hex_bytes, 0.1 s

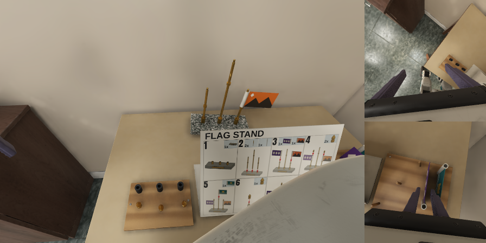R 679 533 267, -4 94 34, 99 0 13, 34. L -351 231 106, 0 100 1, 66 -1 75, 128. Base. Head -28 46. Camera 602, 0 72 69, 100 0 0

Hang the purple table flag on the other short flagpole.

800800800800800800FFF800800800800800800000800800800800800
